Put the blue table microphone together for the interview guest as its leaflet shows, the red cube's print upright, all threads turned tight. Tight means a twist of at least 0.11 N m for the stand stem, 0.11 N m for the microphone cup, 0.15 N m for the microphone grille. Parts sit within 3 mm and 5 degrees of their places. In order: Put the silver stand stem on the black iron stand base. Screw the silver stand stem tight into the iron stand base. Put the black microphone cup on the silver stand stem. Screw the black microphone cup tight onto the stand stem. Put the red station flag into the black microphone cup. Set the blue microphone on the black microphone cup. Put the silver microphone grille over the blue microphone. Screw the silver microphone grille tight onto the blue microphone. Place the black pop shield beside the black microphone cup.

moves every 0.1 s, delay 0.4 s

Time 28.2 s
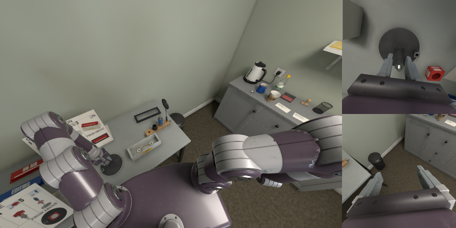C552 R597653315518565574598490484094e572548272 L388710309500600500450500413035e394583303

L500499500500448500500
L501499500500448499500
L500500500500459499500
L499500500500479500500
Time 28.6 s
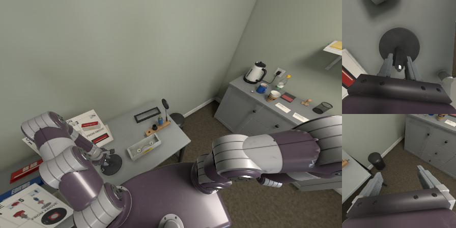C552 R597653315518565574598490484094e572548272 L388710309500600500525500403035e395583303

L499499500
hold
L500499499501501500466
hold
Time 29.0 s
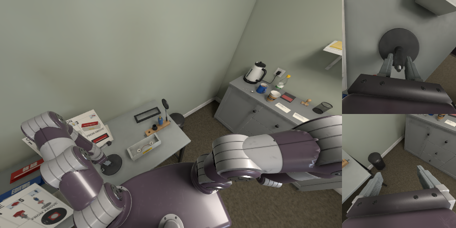C552 R597653315518565574598490484094e572548272 L388710309500600500579499438035e394583303

hold
L500499500
L500499500500512500500
L500499500500532500500
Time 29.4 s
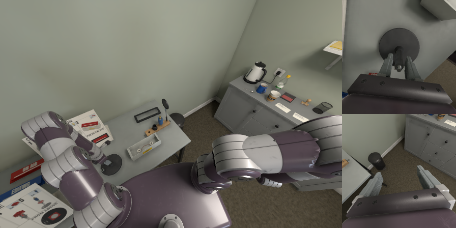C552 R597653315518565574598490484094e572548272 L388710309500600500579500439020e394583303

L500499500500547500500
L500499500500553501500
L500499500500553501500
L500499500500553501500
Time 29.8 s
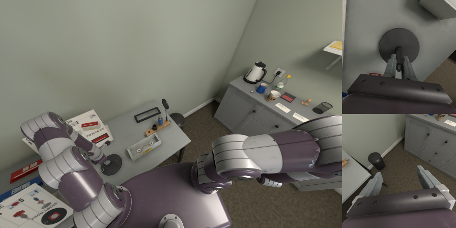C552 R597653315518565574598490484094e573548272 L388710309500600500571500430020e394583303

L500500500500553501500
L500500500500552501500
L500500500500552501500
L500499500500552501500
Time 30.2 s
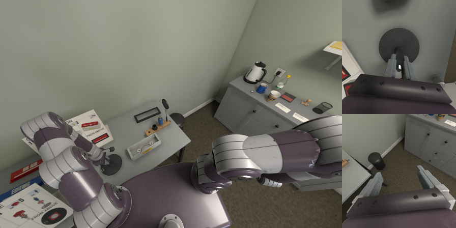C552 R597653315518565574598490484094e573548272 L388710309501600500504500400020e394583302

L500499500500552501500
L500499500500551501500
L500499500500551501500
L500500500500551501500
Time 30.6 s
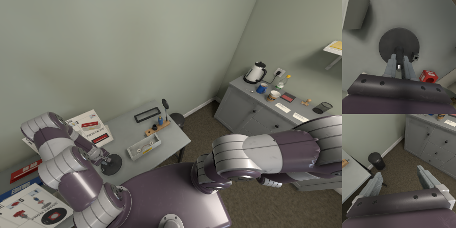C552 R597653315518565574598490484094e572548272 L388710309501600500433500426020e395583302

L500499500500552500500
L500499500500552500500
L500499500500552500500
L500499500500553501500
